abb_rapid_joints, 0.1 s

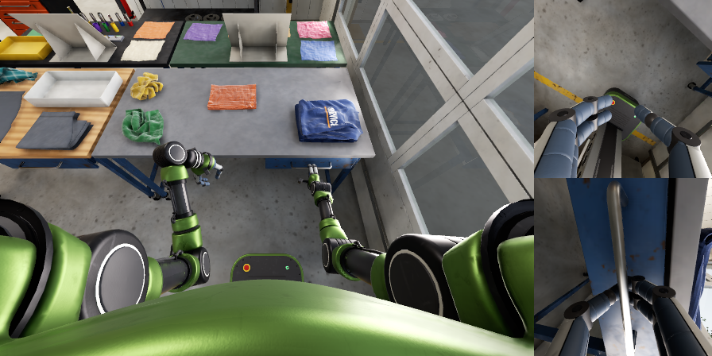R joints 4 5 61 5 -31 -7, 651 -248 714, 97 0 -26, 26 0 97, 0, tips 0 -3 143, 12 1 145, -12 2 145. L joints 12 0 121 39 -104 123, 464 232 931, 0 0 -100, 49 -87 0, 30, tips 0 24 145, 12 -23 147, -12 -23 147. Torso joints 640. Base. Head 0 62. Camera 102 -1 1627, 46 0 -89, 0 -100 0
T_ROB_R: MoveAbsJ [4.1,5.2,61.4,4.7,-31.3,-7.2], vmax, fine, tool0;
T_ROB_R: g_MoveTo 0.0;
T_ROB_R: Set_thumb [0.0,-3.5,143.4];
T_ROB_R: Set_index [11.5,1.2,145.0];
T_ROB_R: Set_middle [-11.5,1.8,144.9];
T_ROB_L: MoveAbsJ [12.1,0.5,121.4,39.3,-103.6,123.3], vmax, fine, tool0;
T_ROB_L: g_MoveTo 29.9;
T_ROB_L: Set_thumb [0.0,24.2,145.4];
T_ROB_L: Set_index [11.5,-22.8,146.6];
T_ROB_L: Set_middle [-11.5,-22.7,146.7];
Set_torso [640.4];
Set_base [0.0,0.0,0.0];
Set_head [0.0,62.0];

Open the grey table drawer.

T_ROB_R: MoveAbsJ [4.5,0.0,67.6,4.9,-32.6,-7.6], vmax, fine, tool0;
T_ROB_R: Set_thumb [0.0,16.0,131.4];
T_ROB_R: Set_index [11.5,-14.5,136.0];
T_ROB_R: Set_middle [-11.5,-12.6,137.2];
T_ROB_L: MoveAbsJ [12.2,0.2,121.7,39.3,-103.6,123.3], vmax, fine, tool0;
T_ROB_L: g_MoveTo 30.4;
T_ROB_L: Set_thumb [0.0,24.5,145.4];
T_ROB_L: Set_index [11.5,-23.4,146.6];
T_ROB_L: Set_middle [-11.5,-23.1,147.0];
Set_base [0.1,0.0,0.0];
Set_head [0.1,62.0];
